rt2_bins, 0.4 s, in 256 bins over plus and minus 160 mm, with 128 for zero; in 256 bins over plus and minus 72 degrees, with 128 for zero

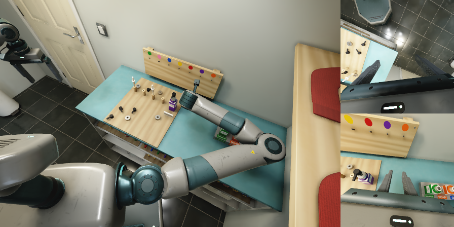R 515 -526 209, 55 -40 -73, -59 -81 1, 34. L 641 288 307, 0 0 -100, 0 100 0, 128. Base. Camera -26 -279 894, 56 -9 -82, -11 -99 4

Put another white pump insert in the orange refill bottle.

0 182 201 127 130 132 126 186 128 128 128 128 128 128 0 128 128 128
